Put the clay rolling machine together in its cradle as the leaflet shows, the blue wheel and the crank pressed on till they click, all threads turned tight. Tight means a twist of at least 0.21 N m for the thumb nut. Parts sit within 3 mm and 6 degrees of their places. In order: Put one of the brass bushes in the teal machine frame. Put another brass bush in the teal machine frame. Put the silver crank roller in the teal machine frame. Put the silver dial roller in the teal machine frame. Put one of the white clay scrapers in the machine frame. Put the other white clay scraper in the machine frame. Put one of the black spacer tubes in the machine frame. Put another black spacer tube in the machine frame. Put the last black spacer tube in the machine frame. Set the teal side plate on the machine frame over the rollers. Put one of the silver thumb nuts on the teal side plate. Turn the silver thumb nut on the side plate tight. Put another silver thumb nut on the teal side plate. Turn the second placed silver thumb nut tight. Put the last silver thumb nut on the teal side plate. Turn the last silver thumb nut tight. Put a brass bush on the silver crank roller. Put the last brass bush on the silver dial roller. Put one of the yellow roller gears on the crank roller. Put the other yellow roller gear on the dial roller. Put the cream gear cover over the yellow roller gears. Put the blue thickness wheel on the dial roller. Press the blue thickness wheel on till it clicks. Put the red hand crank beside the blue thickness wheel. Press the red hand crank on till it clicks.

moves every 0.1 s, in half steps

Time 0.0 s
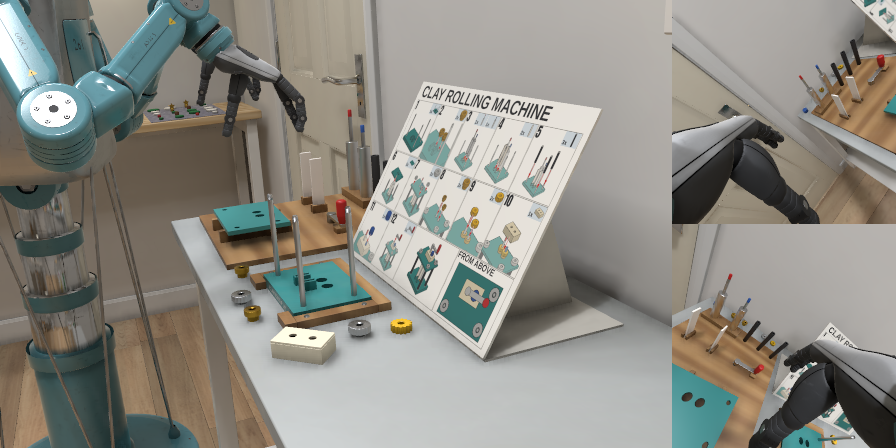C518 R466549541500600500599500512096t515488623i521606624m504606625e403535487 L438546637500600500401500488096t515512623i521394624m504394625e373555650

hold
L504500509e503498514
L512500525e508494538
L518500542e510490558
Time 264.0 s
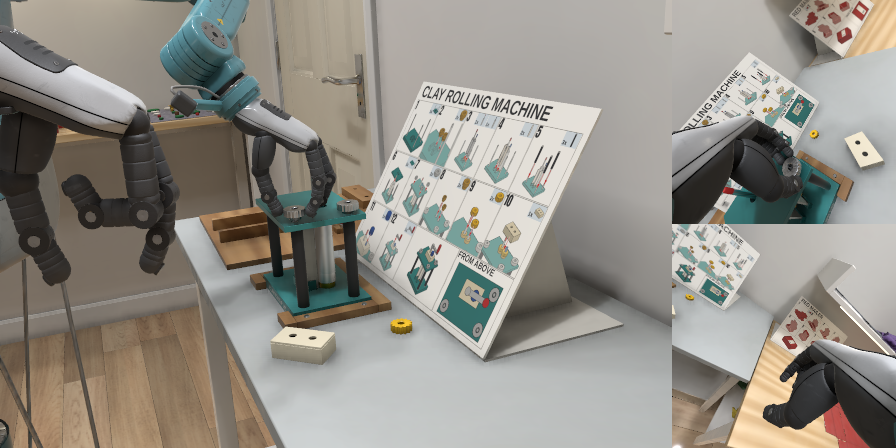C518 R461536347500600500600500506024t515519625i515574625m506543574e375505311 L481562466500600499400500497029t516475624i524430626m505430626e455489538

L499502498500394500500t500504500m501498500e541524405
L497502499502392499500m501499500
L499504498503392501500e522536412
L499506498503398501500e517518423
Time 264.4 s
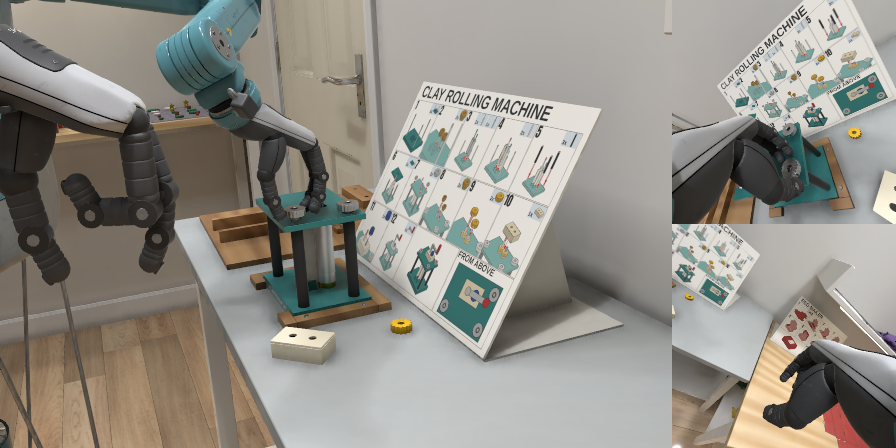C518 R461536347500600500600500506024t515519625i515574625m506543574e375505311 L481563466500600499425500433034t515478624i524428626m506429625e461496520

L497504499503434501500
L497500499502474499500
L498500501500496500500
hold
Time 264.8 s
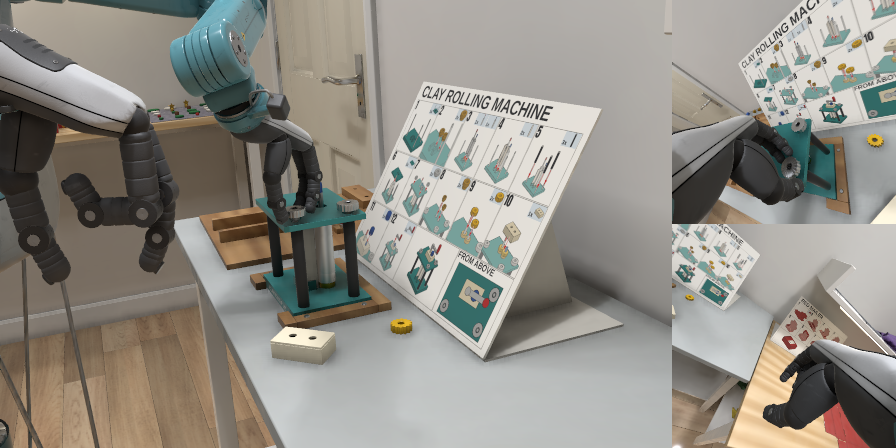C518 R461536347500600500600500506024t515519625i515574625m506543574e375505311 L481563466500600500449500414034t515478624i524428626m506429626e462497513

Lt500498501i499504500m500503500
Lt500496501i499507500m500505500
L502500499500502500500t500495500m500505500
L500502500500504500500t500494500i500507500m500506500
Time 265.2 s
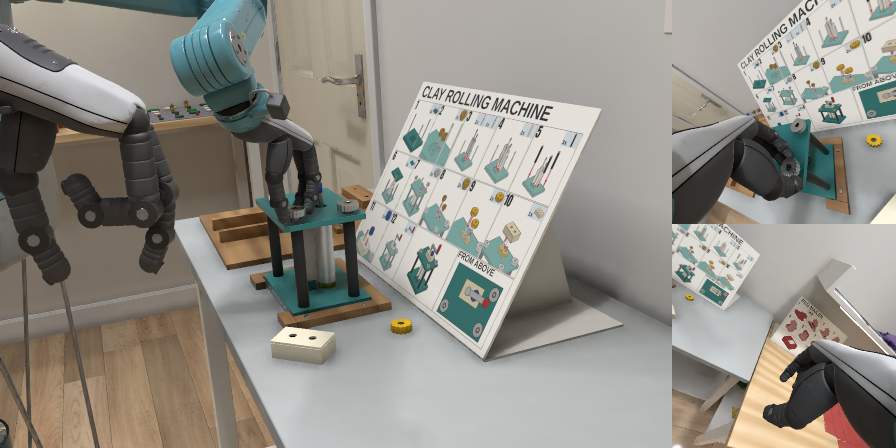C518 R461536347500600500600500506024t515519625i515574625m506543574e375505311 L481563466500600500448500415025t516474625i523434626m506434626e462496513

L500502500500504500500t500494500i500507500m500506500
L500500500500510500500t499500500i500502500m500503500e501490504
L500500500500522500500t500493498i499505498m500503498e501486508
L499502498500552500500t501485495i499508497m500505497
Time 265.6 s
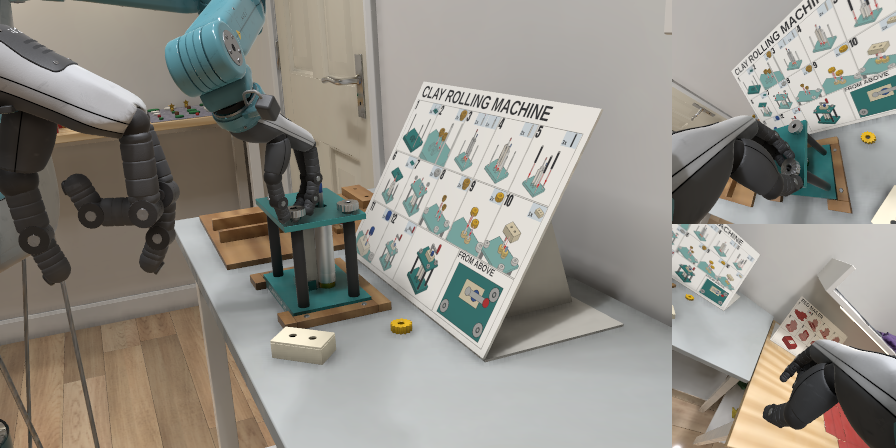C518 R461536347500600500600500506024t515519625i515574625m506543574e375505311 L481563466500600500437500423021t516472625i524436626m506436625e463495515

L500502500500584500500t501480493i499510496m500508496
L498500501500598500500t501481494e486462570
L499500503500600500500i498510497
L501500502498602501500t501483495m499508497e469464581
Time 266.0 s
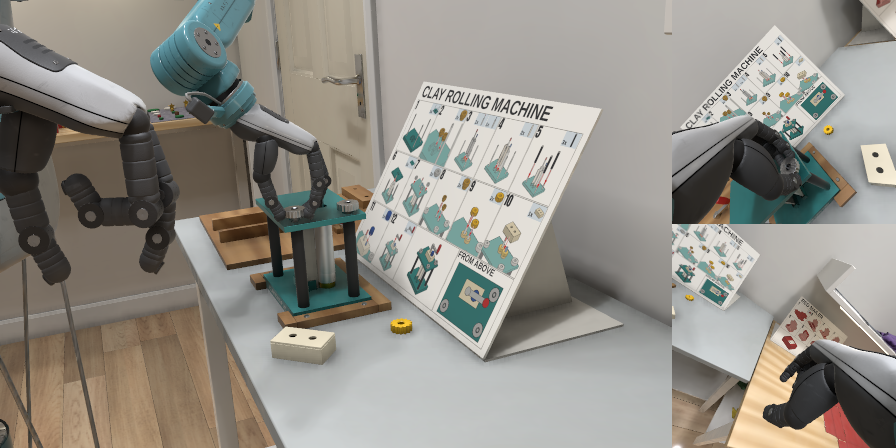C518 R461536347500600500600500506024t515519625i515574625m506543574e375505311 L481563466500600500401500484019t516471624i524437625m507436625e460488528

L501498502498602501500
L499500503500600500500
L499500503500600500500
L499500503501602502500
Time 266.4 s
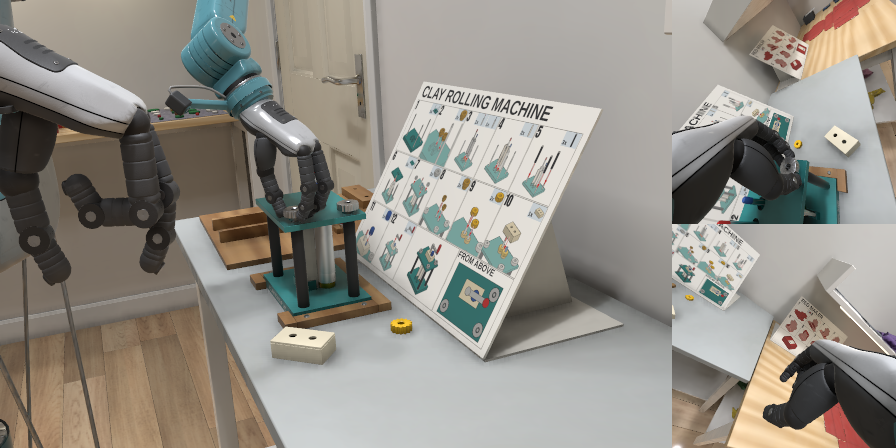C518 R461536347500600500600500506024t515519625i515574625m506543574e375505311 L481563466500600501418500557019t516470624i524436626m506436625e452482543

L499500503499598503500
L501500502498562501500
L503498501498522501500
hold
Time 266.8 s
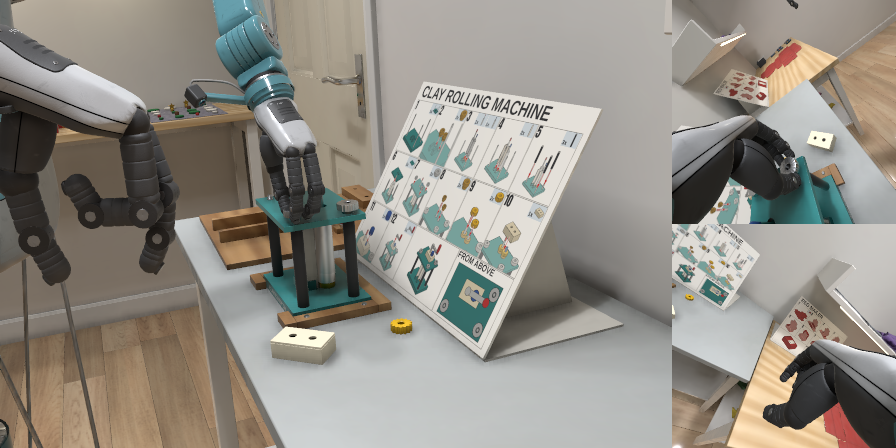C518 R461536347500600500600500506024t515519625i515574625m506543574e375505311 L481563466500600500445500583019t515470624i524436626m506436625e451474544

hold
L501498502t501487496i498509497m500507497
L500496500500492500500t500495499i499504499m500503499e494514511
L498496501502458499500t500501500i500499500m500499500e487548522
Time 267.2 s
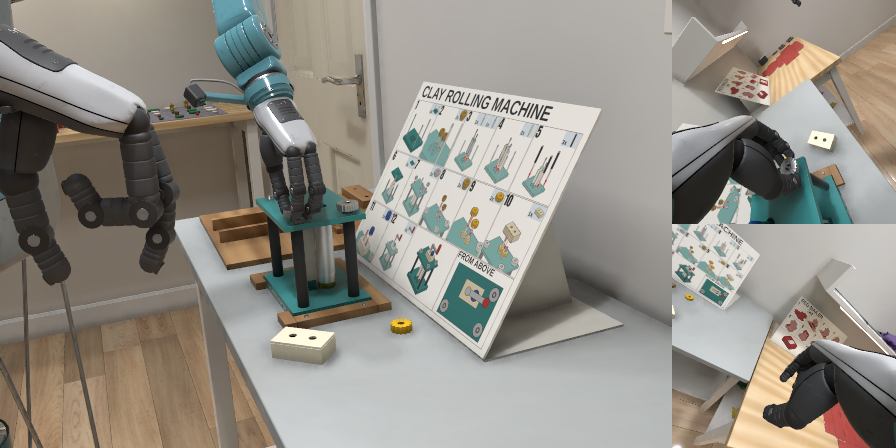C518 R461536347500600500600500506024t515519625i515574625m506543574e375505311 L481563466500600500443500582020t515471624i524436626m506436625e450475545

L499498503502420499500t500501500
L501498502500398500500t501502500i500498500m500499500
L502498499499392498500t500502500i500498500m500499500e531544452
L502498499499392498500t500505500i500495500m500496500
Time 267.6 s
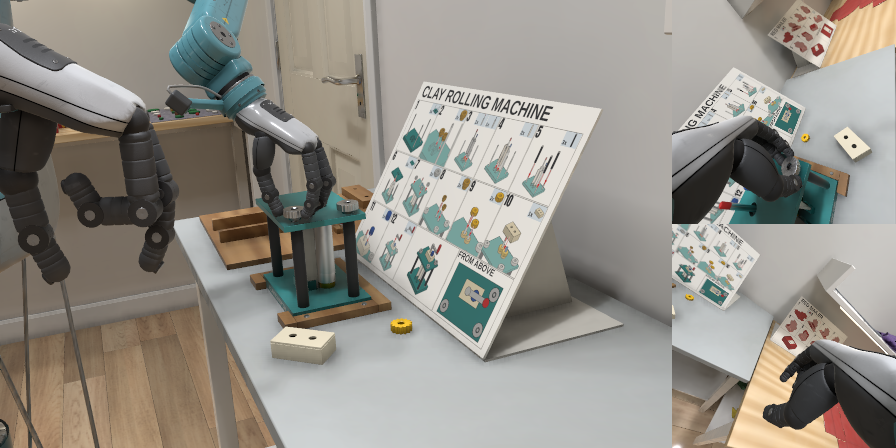C518 R461536347500600500600500506024t515519625i515574625m506543574e375505311 L481563467499600500404499528025t515473624i524433626m506433626e452487542

L501498497499392498500i500495499m500495499e542536415
L499502498502392499500e541528407
L499502498503392501500i500499500m500499500e533526408
L499502498502392499500t500501500
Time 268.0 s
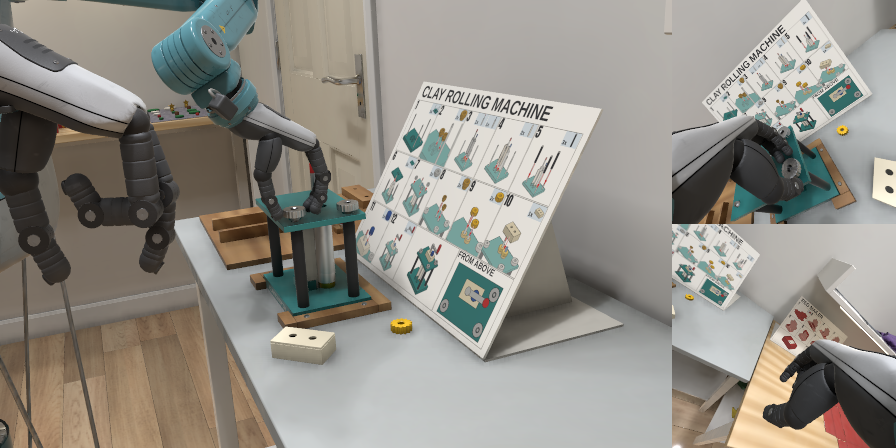C518 R461536347500600500600500506024t515519625i515574625m506543574e375505311 L481563466500600499419500441034t515477624i524428626m506428625e460494524

L499504498502398499500e516522425
L499504498501434502500
L500500500500474500500e505494481
hold
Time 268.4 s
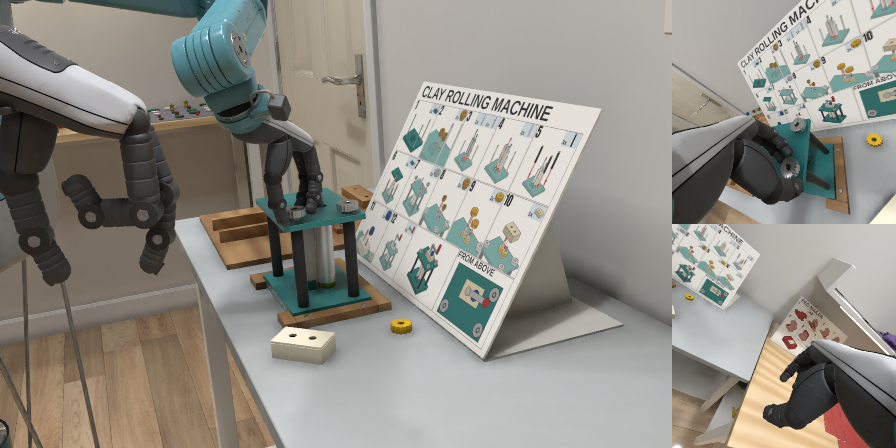C518 R461536347500600500600500506024t515519625i515574625m506543574e375505311 L481563466500600500449500414034t515477624i524428626m506429625e462497514

hold
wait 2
Lt500495500i500507499m500505500
L500500500500502500500
L502500499500504500500i500506500m500505500
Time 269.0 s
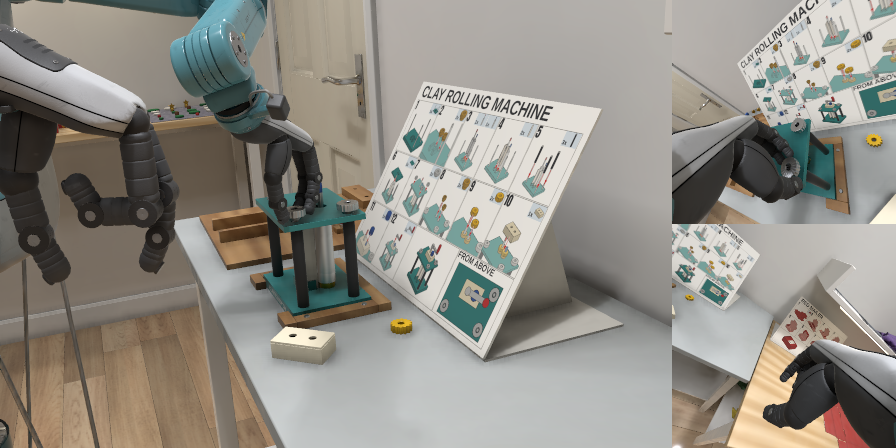C518 R461536347500600500600500506024t515519625i515574625m506543574e375505311 L481563466500600500448500415026t515474624i524433625m506432625e463496514

L502500499500506500500t500496500i500504500m500505500
L500500500500512500500t500501500i499505500m500505500
L500500500500524500500t501500500i499501500m500501500
L500500500500554500500t501493498i499503499m500502498
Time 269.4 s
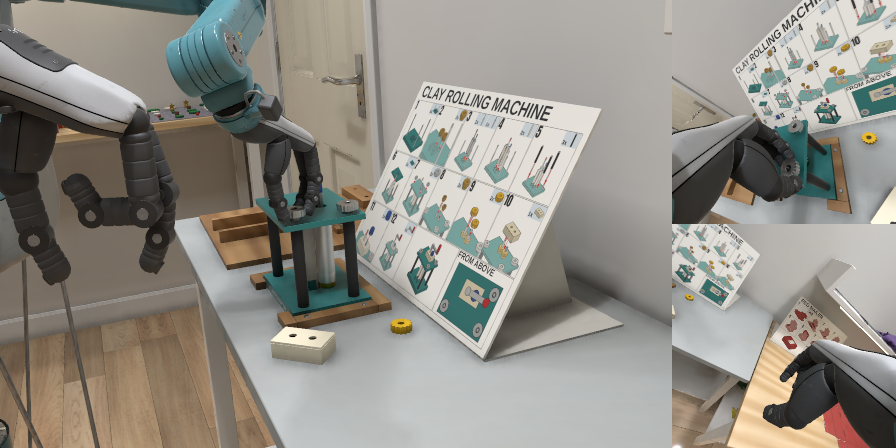C518 R461536347500600500600500506024t515519625i515574625m506543574e375505311 L481563466500600500439500421023t515474624i524436626m506436626e462495515

L500500500500584500500t501485496i499506498m500505497e492468552
L498500501500598500500t501481495i499509497m500508497
L498500501500602500500t500482495e476464578
L500500500500602500500i499509497
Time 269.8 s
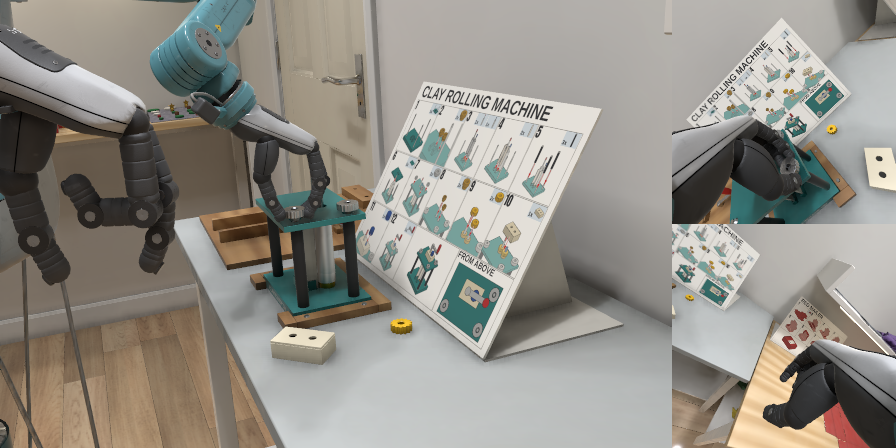C518 R461536347500600500600500506024t515519625i515574625m506543574e375505311 L481564466500600500403500477019t516471624i524436625m506437625e459489528

L501500502500600500500e463464583
L501500502498600501500m500508497
L501500502499602503500
L499500503501602502500e471472541
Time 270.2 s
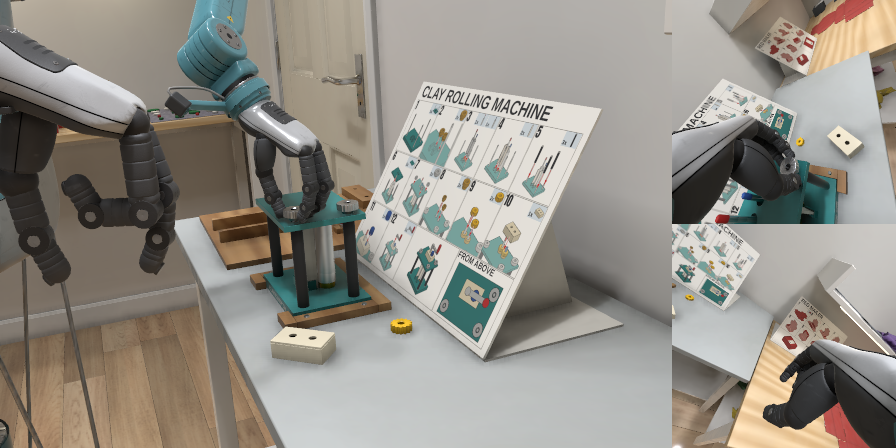C518 R461536347500600500600500506024t515519625i515574625m506543574e375505311 L481564466500600501414499551019t516471624i524437625m506436625e452482543

L499500503498594501500
L501500502498558501500
L503500501498520501500
hold
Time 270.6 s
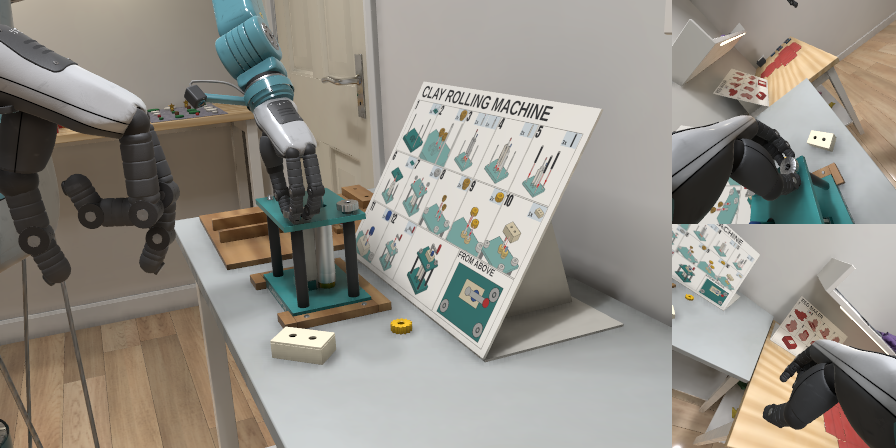C518 R461536347500600500600500506024t515519625i515574625m506543574e375505311 L481564466500600500445500583019t515470624i525436625m506436625e450476545

hold
L501496502t500488497i498507498m500507497
L500496500500492500500t500496499i499503499m500502499
L498498501501458502500t500501500i500499500m500499500
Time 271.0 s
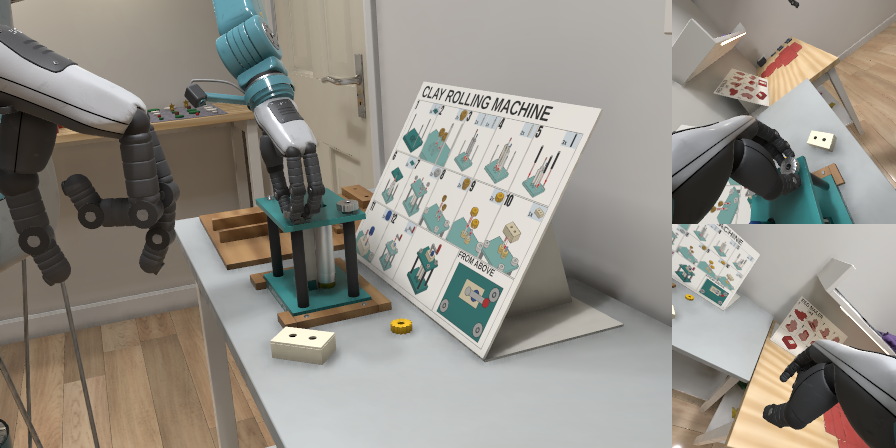C518 R461536347500600500600500506024t515519625i515574625m506543574e375505311 L481563466500600500443500582020t515471624i524436625m507435625e450476545

L498496501500420500500t500501500m500499500
L501496502501398497500t501502500i500498500m500499500
L502498499501392497500t501503500i500498500m500499500e531548452
L502500499500392500500t500505500i500495500m500495500
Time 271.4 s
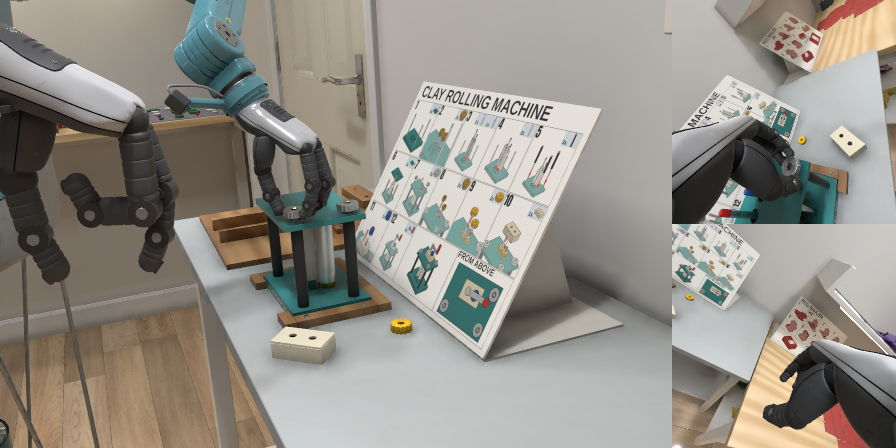C518 R461536347500600500600500506024t515519625i515574625m506543574e375504311 L481563467500600500404500528025t515473624i525433626m507433626e452488542

L501500497500392500500i500496500e543534417
L499502498500392500500m500497499e542522404
L499502498502392499500i499499499
L499502498502392499500i499500500e523532414
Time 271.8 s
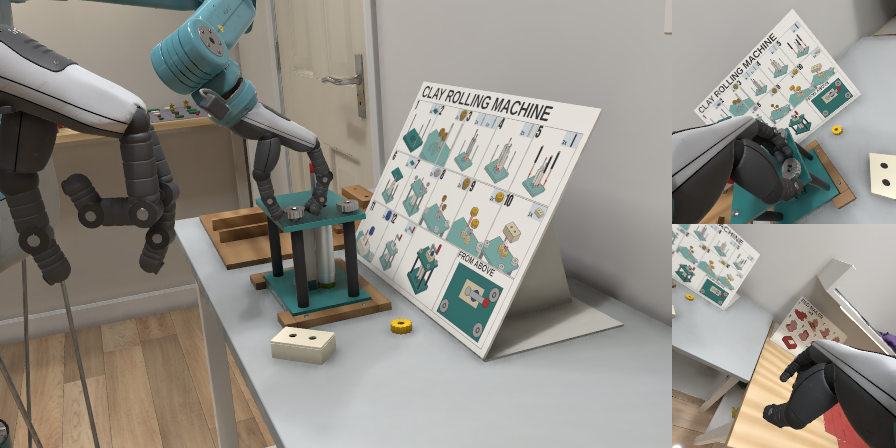C518 R461536347500600500600500506024t515519625i515574625m506543574e375505311 L481563466500600499414500450033t515477624i524429625m507428625e460495524

L497504499503398501500e519510422
L499502498503434501500e513494446
L499500498502474499500t500501500
L498502501500496500500
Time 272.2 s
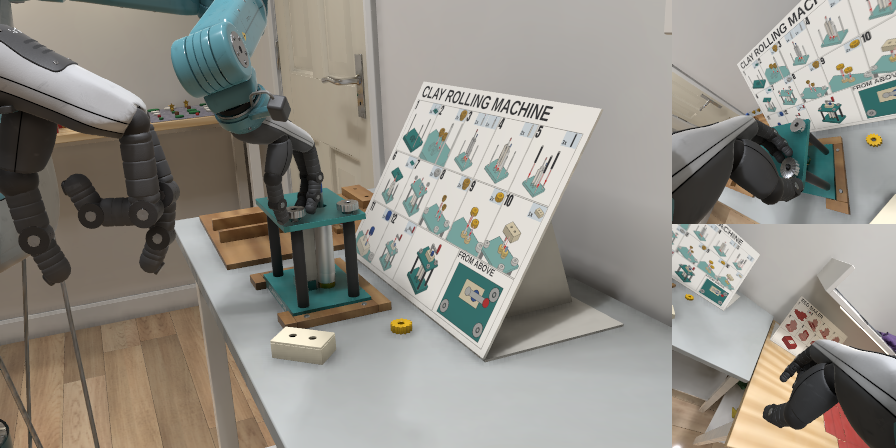C518 R461536347500600500600500506024t515519625i515574625m506543574e375505311 L481563466500600500448500415033t515477624i524429626m507428625e463496513

L500500500
Lt500499501i500503500m500501501
Lt500496501i500506500m500504501
L500500500500502500500t500495500m500505500
